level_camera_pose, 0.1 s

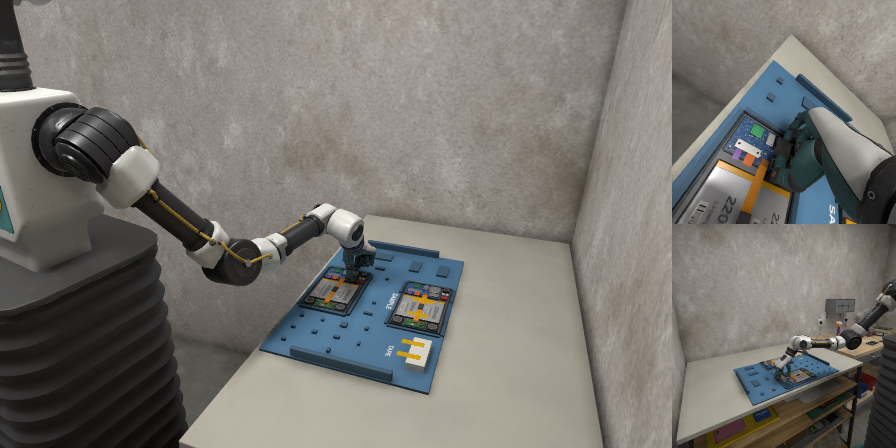R 53 667 1151, 0 100 0, 38 0 92, 13, tips 18 27 107, 18 65 108, 6 46 63, -10 42 56, -22 41 52. Base. Camera 682, 0 40 91, 100 0 0
R513667538500600500538500592013t500500500i500500500m500500500r500500500l500500500 B500500500

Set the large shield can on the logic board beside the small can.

R513667538500600500538500592000t500502499i501497499m500499501
